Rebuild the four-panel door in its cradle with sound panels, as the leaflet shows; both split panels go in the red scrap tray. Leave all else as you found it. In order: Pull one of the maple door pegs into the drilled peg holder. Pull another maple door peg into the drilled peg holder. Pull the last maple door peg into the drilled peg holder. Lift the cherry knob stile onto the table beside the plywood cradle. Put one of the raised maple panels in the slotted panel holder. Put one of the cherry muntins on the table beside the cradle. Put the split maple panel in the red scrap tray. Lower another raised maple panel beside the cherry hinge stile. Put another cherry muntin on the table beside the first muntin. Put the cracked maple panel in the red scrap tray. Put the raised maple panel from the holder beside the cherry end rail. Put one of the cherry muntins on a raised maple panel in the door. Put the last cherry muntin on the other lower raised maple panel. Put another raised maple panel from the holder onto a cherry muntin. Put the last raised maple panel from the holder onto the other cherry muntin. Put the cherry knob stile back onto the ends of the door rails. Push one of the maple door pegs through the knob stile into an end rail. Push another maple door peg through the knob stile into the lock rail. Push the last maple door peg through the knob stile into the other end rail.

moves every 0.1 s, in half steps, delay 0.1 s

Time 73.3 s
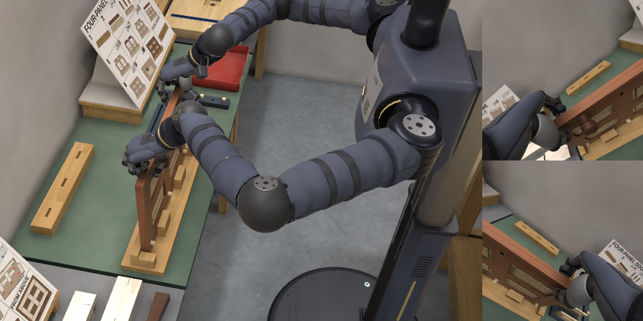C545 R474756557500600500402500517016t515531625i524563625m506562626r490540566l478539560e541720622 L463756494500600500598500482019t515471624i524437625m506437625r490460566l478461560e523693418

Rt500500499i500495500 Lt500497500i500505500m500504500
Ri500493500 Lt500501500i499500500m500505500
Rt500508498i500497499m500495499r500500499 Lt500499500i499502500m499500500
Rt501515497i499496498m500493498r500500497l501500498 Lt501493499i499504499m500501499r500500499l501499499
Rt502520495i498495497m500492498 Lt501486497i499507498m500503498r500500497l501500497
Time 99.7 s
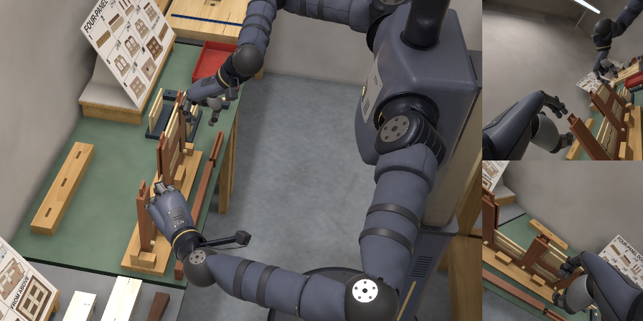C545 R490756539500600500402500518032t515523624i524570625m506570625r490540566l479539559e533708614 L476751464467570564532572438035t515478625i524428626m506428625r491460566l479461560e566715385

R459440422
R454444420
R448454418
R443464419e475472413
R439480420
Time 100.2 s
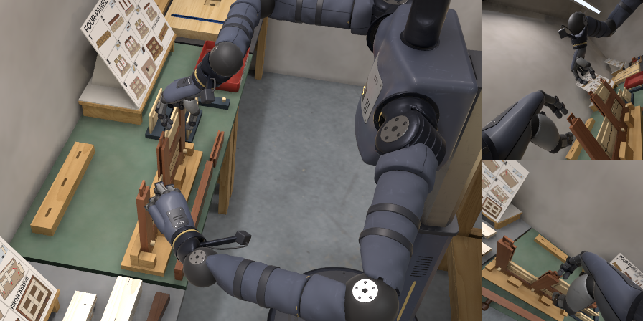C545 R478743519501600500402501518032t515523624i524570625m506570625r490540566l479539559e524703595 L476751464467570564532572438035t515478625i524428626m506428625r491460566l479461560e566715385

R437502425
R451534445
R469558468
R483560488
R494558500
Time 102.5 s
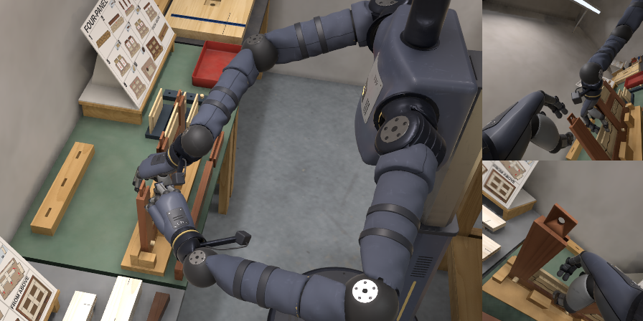C545 R465789504500600500402500518024t515527624i524566625m506566625r490540566l479539559e526726571 L476751464467570564532572438035t515478625i524428626m506428625r491460566l479461560e566715385

Rt500503500m500495500
Ri500495500m500495500
Rt500503500i500495500m500495500
Rt500503500i500495500m500495500
Rt500503500i500495500m500495500
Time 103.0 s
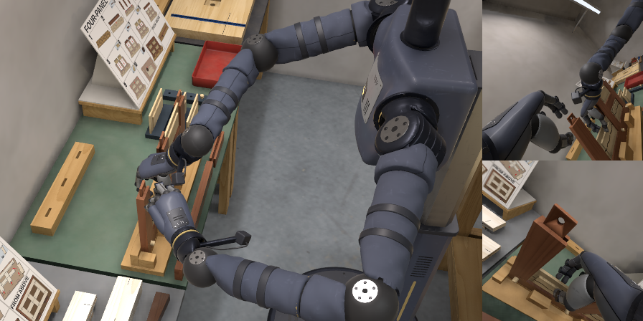C545 R465789504500600500402500518014t515530624i524560625m506559625r490540566l479539559e526726571 L476751464467570564532572438035t515478625i524428626m506428625r491460566l479461560e566715385

Rt500504500i500495500m500495500
Rt500504500i500495500m500494500
Rt500504501i500495500
Rt500504501i500496500m500499500
Rt500502499i500499499m500498498
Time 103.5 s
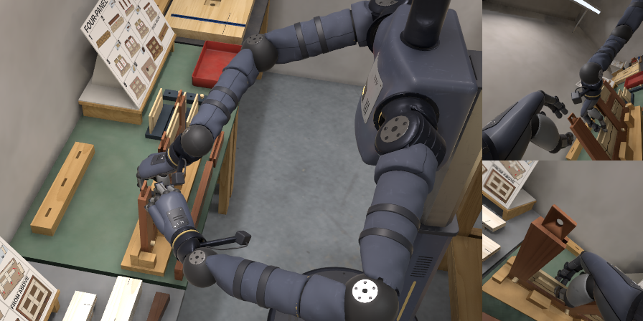C545 R465788504500600500402500518003t515534625i524553626m507553626r490540566l479539559e526726571 L476751464467570564532572438035t515478625i524428626m506428625r491460566l479461560e566715385

Rt501506497i499498498m499496497r500500498l500500499
Rt501510496i498496498m499493497r500500497l500500497
R500490500t501511496i498495498
R502474501r500500497
R502448501r500500497l501501498
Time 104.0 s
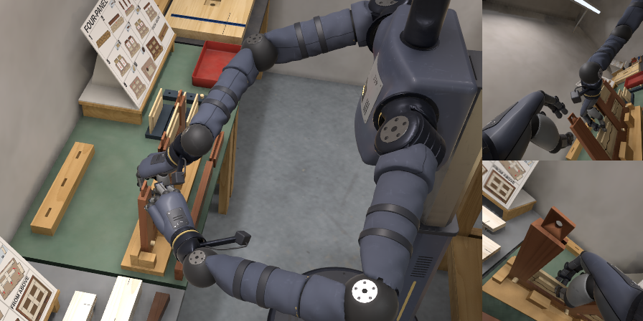C545 R465786504500600500402500518001t515536624i523552625m506552626r490540563l479539556e526725571 L476751464467570564532572438035t515478625i524428626m506428625r491460566l479461560e566715385

R502422501l501501498
R500402500r500500497l501501498
R501394498i500496499r500500497l500500498e485446506
R500390500e486440504
R500390500r500501497l500500498e490440505
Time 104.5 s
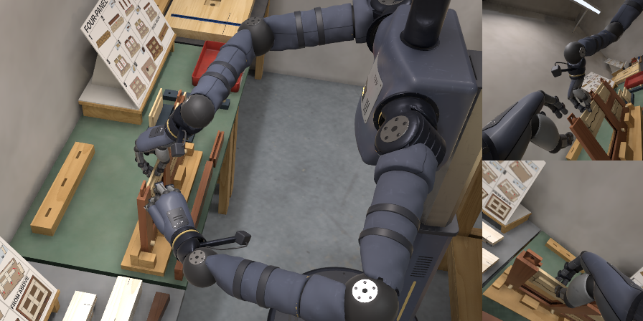C545 R465763504500600500402500518001t515535624i523552625m506552626r490540559l479540554e523716574 L476751464467570564532572438035t515478625i524428626m506428625r491460566l479461560e566715385

R502394501e491444497
R502400501e494446498
R500416500r499501499l500501499
R500442500
R500468500
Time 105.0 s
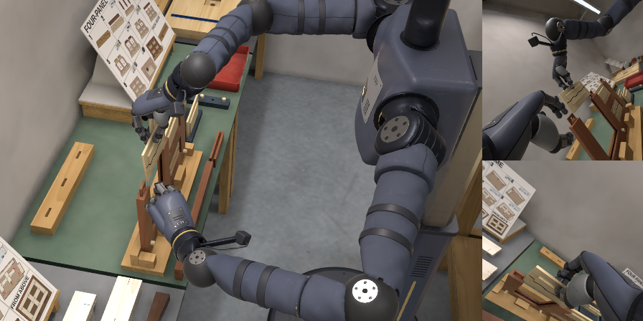C545 R465738504500600500402500517001t515536624i524552625m506552626r490541557l479541552e521701574 L476751464467570564532572438035t515478625i524428626m506428625r491460566l479461560e566715385

Rr500502499
hold
hold
R501482503
R502464507
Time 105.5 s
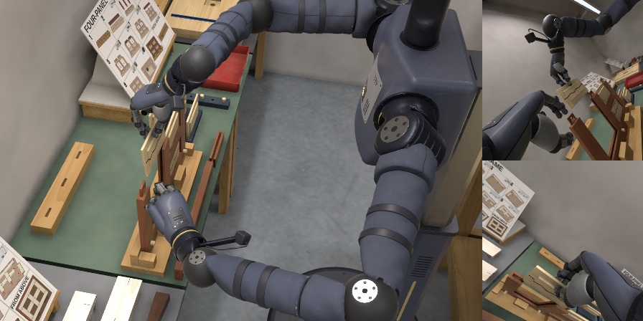C545 R465735504500600500402500518001t515536624i524552625m506552626r490543556l478542551e521699573 L476751464467570564532572438035t515478625i524428626m506428625r491460566l479461560e566715385

R507450530503498499500
R513446560503494497500
R517456584505488493500
R518474600506484489500e511488584
R519490604509482486500e517494586
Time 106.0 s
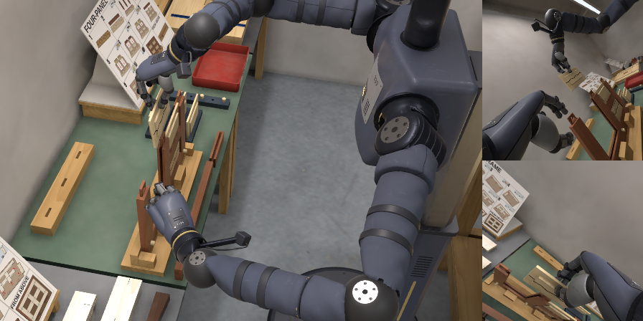C545 R468723518504600503401503511001t515536624i524552625m506552626r490543556l478542551e522694584 L476751464467569564532572439035t515478625i524428626m506428625r491460566l479461560e566715385

R521500605512478485500e522500588
R522508601512476483500e525504581
R520512600510478482500e530508578
R520518602510478482500e532512573
R520518602512478485500e537510570
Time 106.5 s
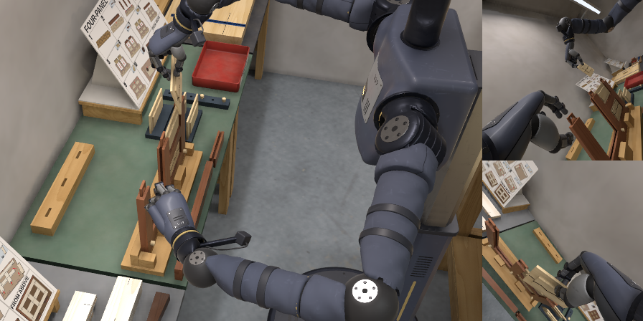C545 R475725550517597516402519490001t515536624i524552625m506552626r490543556l478542551e530695611 L476751464467570564532572438035t515478625i524428626m506428625r491460566l479461560e566714385

R520522600512476485500e537508564
R520524600512476485500e540508561
R521526598512478485500
R521528598512478483500
R521530598510478482500
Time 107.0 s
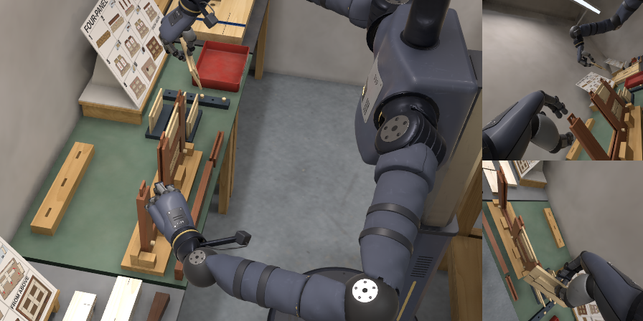C545 R481732578526592531411535472001t515536624i524552625m506552626r490543556l478542551e542698628 L476751464467570564532572438035t515478625i524428626m506428625r491460566l479461560e566715385

R519532598512478485500
R520534596512476485500
R522534596512476485500
R522534596512478485500
R520536596512478485500e540502531
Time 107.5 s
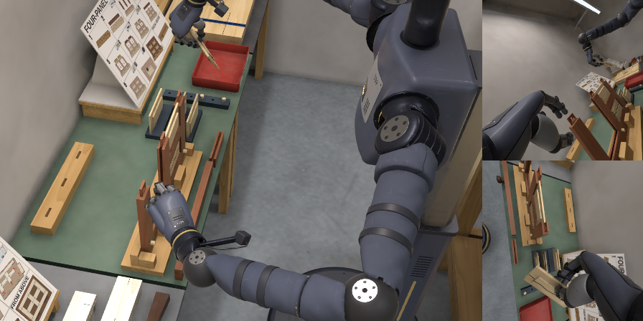C545 R487741605530583546425550458001t515536624i524552625m506552626r490543556l478542551e553702638 L476751464467570564532572438035t515478625i524428626m506428625r491460566l479461560e566715385

R520538594512478485500e537498528
R520540594512478485500
R520542594510476484500
R520544594510476484500t500510497i498495498
R522546595512478485500
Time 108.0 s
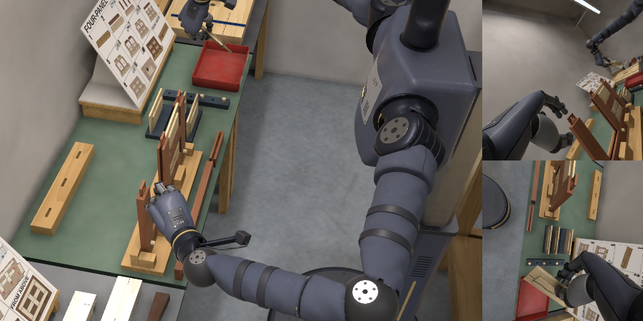C545 R492751629530575559442563449001t515536624i524552625m506552626r490543556l478542551e561703644 L476751464467570564532572438035t515478625i524428626m506428625r491460566l479461560e566715385

R521548592512478485500
R520548589512476485500
R520550588512476485500
R520554588512476485500e517508506
R520556588512476485500e509506503
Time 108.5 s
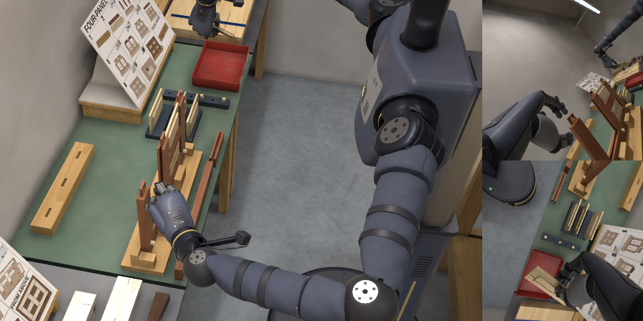C545 R498764655526564572463576446001t515535624i523552625m506551626r490543556l478542551e567706647 L476751464467570564532572438035t515478625i524428626m506428625r491460566l479461560e566715385

R521560586512476485500
R520562583512478485500
R519568579511480487500
R517572572510482491500
R515576560506486494500
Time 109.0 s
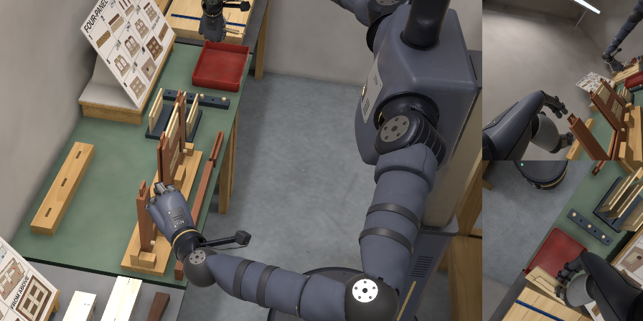C545 R503784681517552584487585449001t515535624i523552625m506551626r490543556l478542551e568712646 L476751464467570564532572438035t515478625i524428626m506428625r491460566l479461560e566715385

R511576546504490495500
R505566527503494497500
R501550509
R500534500
R501522498
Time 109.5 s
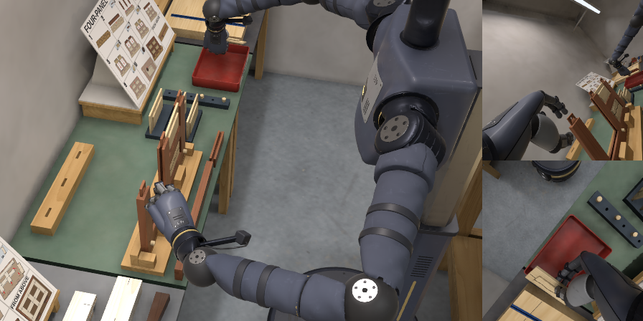C545 R505800688515550586492587451001t515535624i523552625m506551626r490543556l478542551e564720642 L476751464467570564532572438035t515478625i524428626m506428625r491460566l479461560e566715385

R499510497
hold
hold
R502516501500498500500
R502534501501498498500
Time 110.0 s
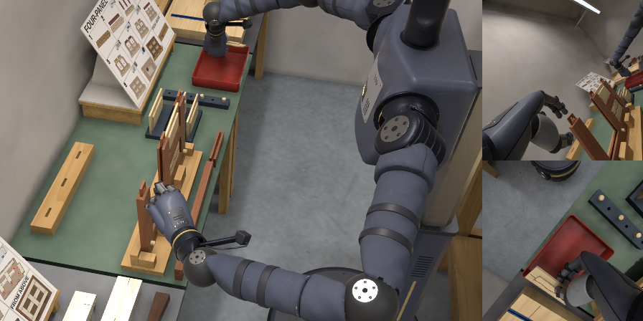C545 R505802688514550585492587451001t515535624i523552625m506551626r490543556l478542551e564721642 L476751464467570564532572438035t515478625i524428626m506428625r491460566l479461560e566715385

R500546500
R498548499
R499538497
R501524498t499511496i500496498
R500510500
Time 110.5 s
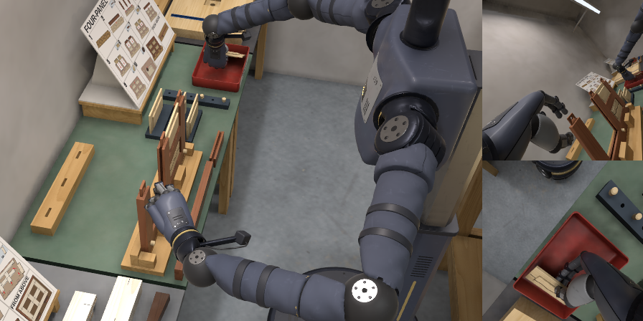C545 R505813688514549586493587451001t515535624i523552625m506551626r490543556l478542551e559728635 L476751464467570564532572438035t515478625i524428626m506428625r491460566l479461560e566715385

hold
hold
hold
R501500498t500505499i499498500m500497499
Rt500500501i499500500m500499500
R501500498t500498500i500501500m500502500
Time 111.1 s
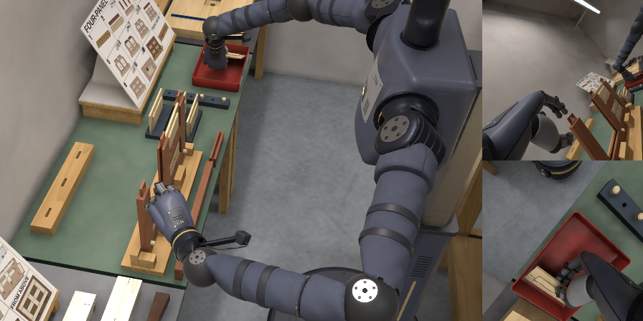C545 R505814687514550586493587451001t514535624i524552625m506552626r490543556l478542551e559728635 L476751464467570564532572438035t515478625i524428626m506428625r491460566l479461560e566715385

R499500496t500498499i500503499m500503499
R498502493t500497499i501504500m500504500
R500502489t500493500i501511500m500511500r500499502l500499502
R499498485t500495501i500509501m500510500r500497503l500499504
R498494480t501498500r500498506l500499503e500488506
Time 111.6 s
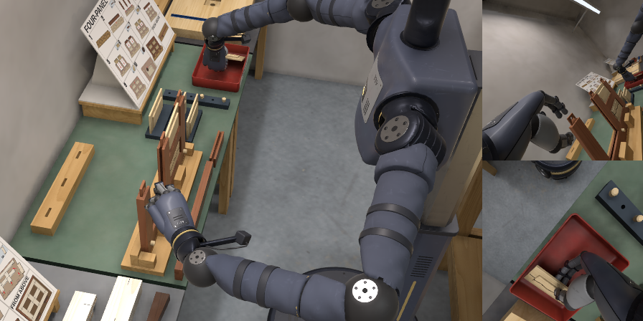C545 R505814686514550586493587451011t514531624i524558625m506557626r490543556l478541552e559728635 L476751464467570564532572438035t515478625i524428626m506428625r491460566l479461560e566715385

R496492480t501501500i499502500r500499503l501499505
R496484482r500500502
R498464480r500500502l501499504
R497440478l500500502
R492422463497504501500r500500502
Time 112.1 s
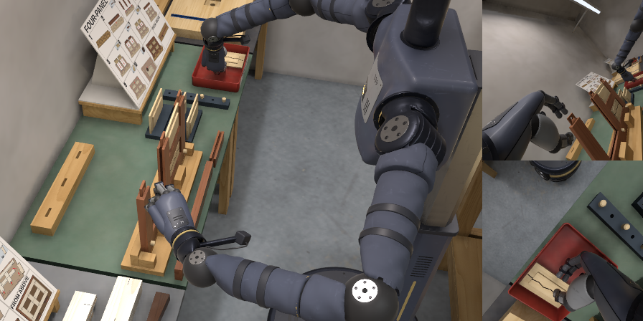C545 R504810681514549586493587451020t515529624i523564625m506565625r490541562l479539558e561724638 L476751464467570564532572438035t515478625i524428626m506428625r491460566l479461560e566715385

R489414447496508505500r500500502l500500501
R485418433492516510500r500500502
R481426426489524513500r500500502
R479432421488528517500r500500502e502474507
R479436421487530519500e496472505
